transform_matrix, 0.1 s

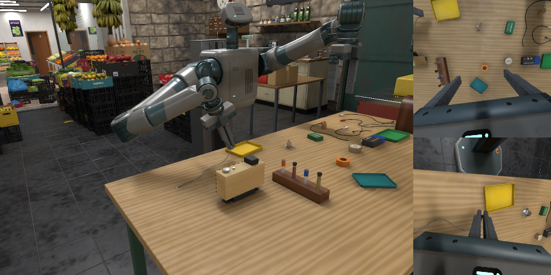R 367 -331 66, 2 41 -91, 25 88 40, 6. L 655 -71 270, 0 0 -100, 0 100 0, 128. Base. Camera 1100 -1060 479, -72 60 -34, 65 76 -4
right matrix: -0.969 0.246 0.025 0.367 0.235 0.883 0.407 -0.331 0.078 0.400 -0.913 0.066; gripper: 0.006
left matrix: -1.000 0.000 -0.002 0.655 0.000 1.000 0.003 -0.071 0.002 0.003 -1.000 0.270; gripper: 0.128
base: 0.000 0.000 0.000

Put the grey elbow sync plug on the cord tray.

right matrix: -0.962 0.257 -0.091 0.356 0.204 0.901 0.382 -0.297 0.181 0.349 -0.920 0.066; gripper: 0.000
left matrix: -1.000 0.000 -0.001 0.655 0.000 1.000 0.001 -0.071 0.001 0.001 -1.000 0.270
